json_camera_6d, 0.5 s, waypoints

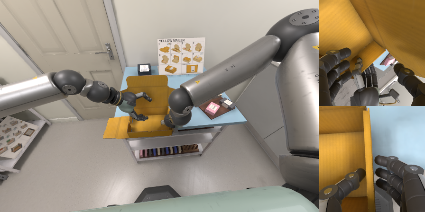R 64 94 600, -3 27 96, 100 -6 5, 16, tips 0 -20 145, 23 14 145, 0 14 145, -23 13 145. L -69 11 552, 63 27 73, 35 -94 4, 76, tips 0 48 145, 23 -43 147, 0 -46 147, -23 -43 147. Base. Head -6 47. Camera 549, 0 -68 -73
{"right": {"position": [0.064, 0.094, 0.600], "rotation": [-0.069, -0.960, 0.271, 0.997, -0.057, 0.052], "gripper": 0.016, "thumb": [0.000, -0.020, 0.145], "index": [0.023, 0.014, 0.145], "middle": [0.000, 0.014, 0.145], "ring": [-0.023, 0.013, 0.145]}, "left": {"position": [-0.069, 0.011, 0.552], "rotation": [-0.690, -0.229, 0.686, 0.348, -0.937, 0.038], "gripper": 0.076, "thumb": [0.000, 0.048, 0.145], "index": [0.023, -0.043, 0.147], "middle": [0.000, -0.046, 0.147], "ring": [-0.023, -0.043, 0.147]}, "base": [0.000, 0.000, 0.000], "head": [-0.101, 0.819]}

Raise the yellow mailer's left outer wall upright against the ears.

{"right": {"position": [0.054, 0.057, 0.560], "rotation": [0.037, -0.861, 0.507, 0.999, 0.028, -0.025], "gripper": 0.053, "thumb": [0.000, -0.037, 0.145], "index": [0.023, 0.034, 0.147], "middle": [0.000, 0.034, 0.147], "ring": [-0.023, 0.034, 0.147]}, "left": {"position": [-0.172, 0.061, 0.532], "rotation": [-0.674, -0.129, 0.727, 0.322, -0.937, 0.133], "gripper": 0.074, "thumb": [0.000, 0.048, 0.145], "index": [0.023, -0.044, 0.147], "middle": [0.000, -0.045, 0.147], "ring": [-0.023, -0.044, 0.147]}, "base": [0.000, 0.000, 0.000], "head": [-0.101, 0.819]}
